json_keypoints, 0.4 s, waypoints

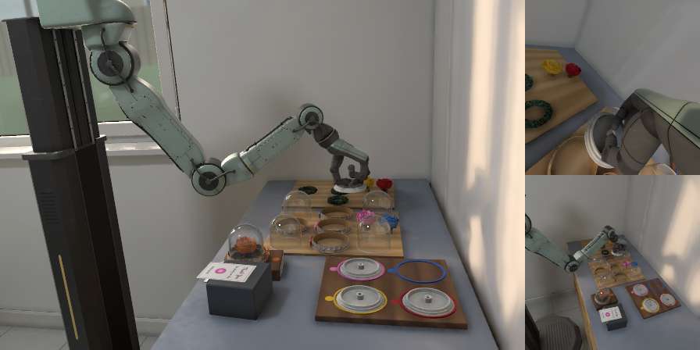R 699 196 114, 0 1 -100, 96 28 0, 3, tips 22 38 129, 25 66 131, 8 53 81, -13 50 72. Base. Camera 750 -1186 550, -22 94 -27, 97 21 -8
{"arm": {"points": [699.6, 194.8, 233.9, 688.3, 192.4, 113.9, 710.5, 198.8, 113.9], "thumb": [22.5, 37.7, 128.7], "index": [24.6, 66.4, 130.8], "middle": [8.5, 53.3, 81.2], "ring": [-13.5, 50.1, 71.8]}, "base": [0.0, 0.0, 0.000]}

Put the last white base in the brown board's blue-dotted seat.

{"arm": {"points": [760.6, 60.0, 238.7, 750.6, 59.3, 118.7, 770.5, 60.7, 118.7], "thumb": [22.4, 40.2, 127.5], "index": [25.8, 61.9, 128.8], "middle": [8.5, 53.3, 79.8], "ring": [-13.5, 50.1, 70.3]}, "base": [0.1, 0.0, 0.001]}
